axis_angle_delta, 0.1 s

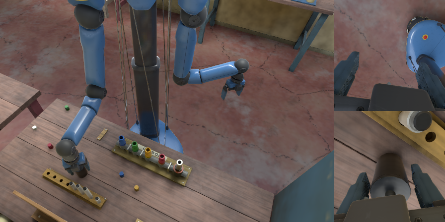R 490 -344 48, 0 0 -100, 25 -97 0, 69. L 105 500 142, 0 0 -100, 26 -97 0, 94. Base. Camera 981 23 1135, -61 7 -79, 7 100 3

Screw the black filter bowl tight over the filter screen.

right position: 0.0 0.0 -1.8; rotation: -0.24 -0.97 -0.06 0.2
left position: 0.0 0.0 0.0
base: 0.0 0.0 0.0
